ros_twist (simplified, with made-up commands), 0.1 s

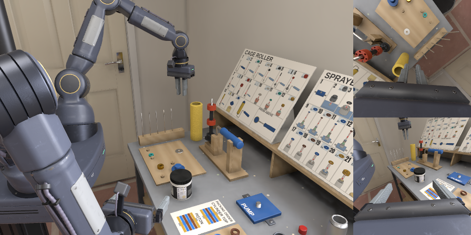R 348 -215 954, 25 93 -26, 97 -26 0, 110. L 464 365 1043, 1 1 -100, -85 52 -1, 18. Base. Camera 441 -776 1424, 0 92 -40, 100 -1 -3

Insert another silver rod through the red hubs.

right_twist: {linear: {x: 0.000, y: 0.000, z: 0.000}, angular: {x: 0.00, y: 0.00, z: 0.00}}
right_gripper: {position: 0.110}
left_twist: {linear: {x: -0.135, y: 0.072, z: -0.126}, angular: {x: -0.02, y: 0.09, z: -0.01}}
left_gripper: {position: 0.018}
cmd_vel: {linear: {x: 0.000, y: 0.000}, angular: {z: 0.00}}
